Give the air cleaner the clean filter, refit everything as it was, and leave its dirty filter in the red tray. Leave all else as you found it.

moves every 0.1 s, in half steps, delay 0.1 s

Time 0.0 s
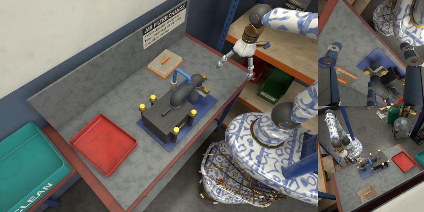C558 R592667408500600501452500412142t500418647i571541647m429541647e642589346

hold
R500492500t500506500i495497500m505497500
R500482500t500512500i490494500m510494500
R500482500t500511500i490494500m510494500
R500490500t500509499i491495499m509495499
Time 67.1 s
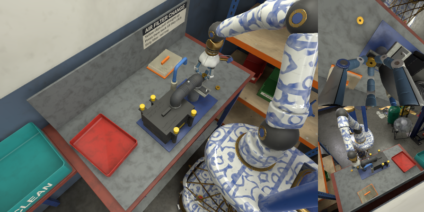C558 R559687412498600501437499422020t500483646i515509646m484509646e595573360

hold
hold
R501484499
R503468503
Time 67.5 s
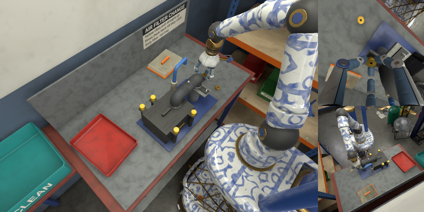C558 R559687413499600500437499422020t500483646i515509646m484509646e595573359

R508466524
R514478546
R519516564
R521556571t500511495i487491493m513493493
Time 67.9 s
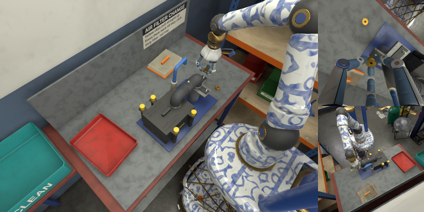C558 R561681420498600501437499422020t500483646i515509646m484509646e597575363

R521582563500502500500t500512494i485490491m514492492
R516596548t500514493i484489490m516491491
R511604532
R506602520
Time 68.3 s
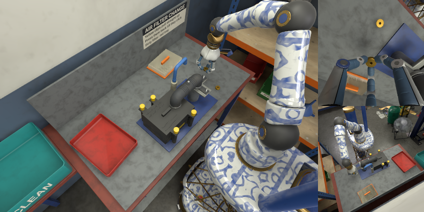C558 R565700432498600499437498423019t500483646i515509646m484509645e597589378

R502588510
R500572503501500499500
R500552500
R501534499
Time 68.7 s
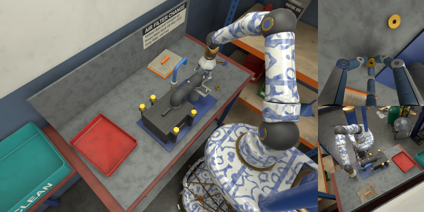C558 R566717434499600499437498423019t500483646i515509646m484509645e595598385

R501516499
hold
hold
R499504499
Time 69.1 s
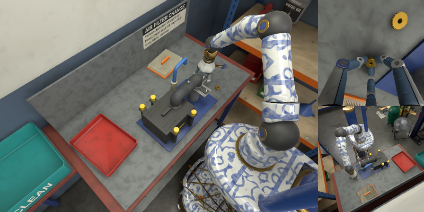C558 R566720434499600500436499423019t500483646i515509646m484509645e595599385

R499502499t500510495i488492493m511493494
Rt500503498i496497498m504497498
Rt500499500i501500500m499500500
Rt500499500i501501500m499501500
Rt500499500i501501500m499501500
Rt500498500i502501500m498501500
Rt500494500i505503500m495503500
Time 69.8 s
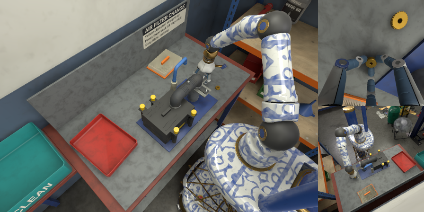C558 R566720434499600500436499423024t500481646i517510646m482511646e594599385

R500500500t500493500i506504500m495503500
Rt500492501i506504501m496502501
Rt500494501i505503501
R500498500i502501501
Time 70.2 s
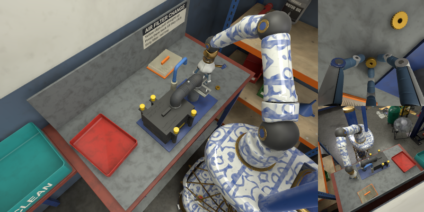C558 R566720434499600500436499423037t500473646i523513646m478513646e595599385

R500482500t500503500i496497499m504498499
R500462500t500506498i492495497m507496497
R500444500t500501499i497498498m501499498
R500430500500502500500t500489501i510506501m489506501
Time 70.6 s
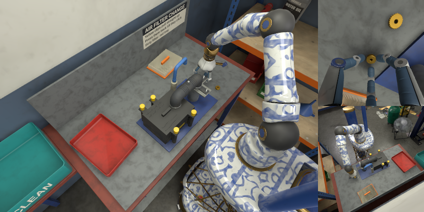C558 R566713434498600500436499423028t500476645i518510645m482511644e595595382

R500414500t500481501i519511502m481511502
R499404499500502500500t500483501i518510502m483510502
R498400496500504500500
R497400494i505503500
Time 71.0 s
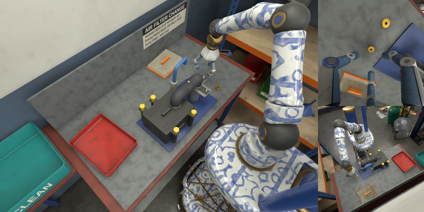C558 R566693434499600501435500424068t500457647i536521647m464521647e597584373

R492402485499502501500t500499500m498501500
R483406471499504501500
R474420454
R465434438499502499500
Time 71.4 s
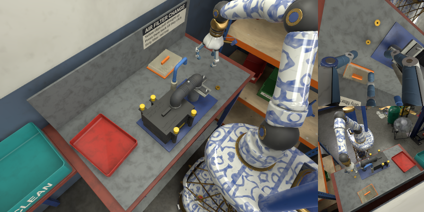C558 R562672427498600501433500426071t500456647i538522647m462522647e597575362

R458454425497504500500
R455472420
R456486418499502499500
R459498424500504500500
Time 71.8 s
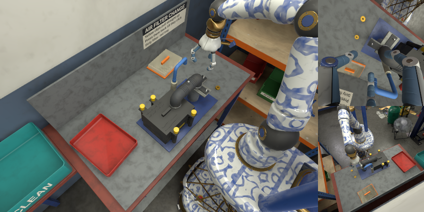C558 R553665410499600501432500427071t500456647i538522647m462522647e594567348

R470512447
R483522471
R494518489497500500500
hold
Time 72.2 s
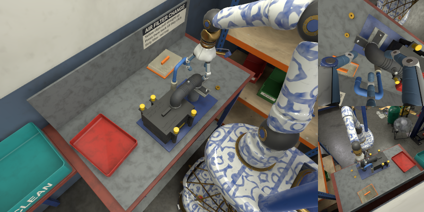C558 R549669402499600501431500428071t500456647i538522647m462522647e592566345

hold
R500500500
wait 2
R500520500
R500540500
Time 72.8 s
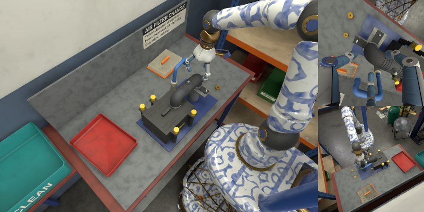C558 R549670402499600500431499428071t500456647i538522647m462522647e592567346

R500550500
R500550500
R500550500
R500542500501500499500
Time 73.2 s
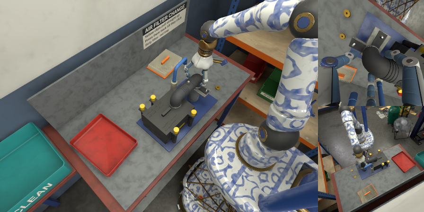C558 R549682402499600500431499428071t500456647i538522647m462522647e591570352

R500524500
hold
hold
Rt500503500i497499500m502499500
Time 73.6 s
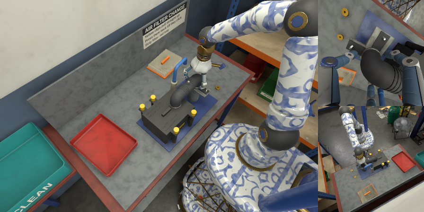C558 R549685402499600501431500428071t500456647i538522647m462522647e590570354

Rt500505500i495498500m504497500
Rt500505500i496497500
Rt500505500i496497500m504497500
Rt500505500i496497500m504498500
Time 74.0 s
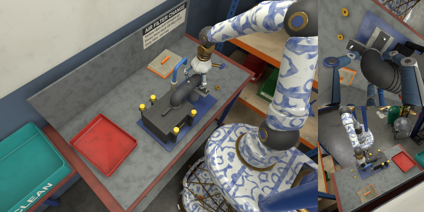C558 R549685402499600501431500428062t500461647i534519647m466519647e590570354

Rt500505500i495497500m505498500
Rt500505500i495497500m505498500
Rt500505500i495497500m504498500
Rt500505500i495497500m504497500
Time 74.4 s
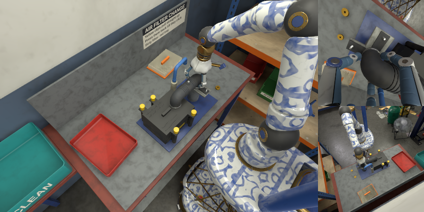C558 R549685402499600501431500428050t500467647i529517647m471517647e590570354

Rt500501500i499500500m504497500
R500500500m501499500
Rt500509497i488493496m510494497
Rt500518493i478487490m519489491
Rt500524490i471483485m527484486
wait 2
R500484500t500522491m525485487
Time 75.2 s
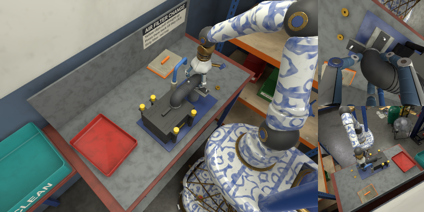C558 R549685402499600501431500428045t500470646i527516646m474515646e590570354

R500470500
R500464500
R500460500499502501500
R500444500499506501500
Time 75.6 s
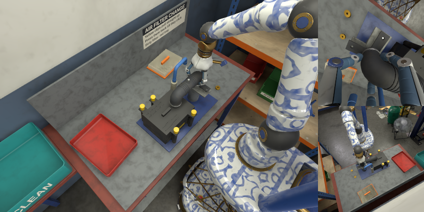C558 R549678402499600501430500428045t500470646i527516647m474515646e591568350

R506434505499510501500
R531448523499514501500
R557474542499516501500
R573504554497516500500t500521492i473482485m526485486e526510525
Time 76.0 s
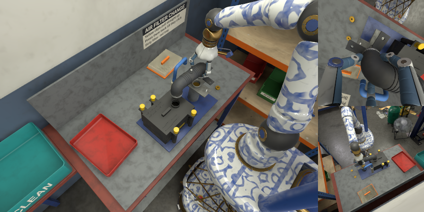C558 R555667407499600501424500435045t500470646i527516647m474515646e594566346

R577526555499514499500
R577536558500514500500
R574538558500514500500
R563538567500514500500
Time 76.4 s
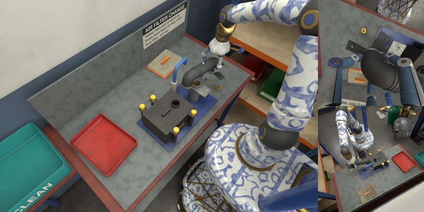C558 R572674420500600500417500444045t500470646i527516646m474515646e599571355

R549538576500514500500
R531538587500514500500
R517538593500514500500
R510538594500514500500
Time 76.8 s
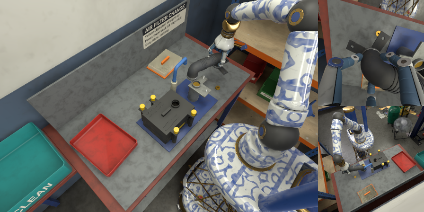C558 R580683438500600499411500454045t500470646i527516646m474515646e601582371

R506538593503514500500
R505546589503514500500
R503556579501514501500
R502574551501514501500
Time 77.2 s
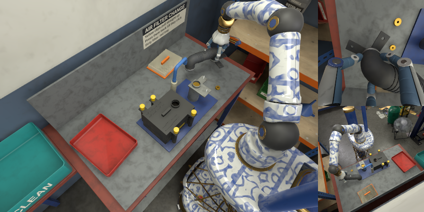C558 R581694458500600499407500464045t500470646i527516646m474515646e599599386

R499588524503512500500
R497578509503510500500i473481485m526486486
R496562502501508501500
R499544499
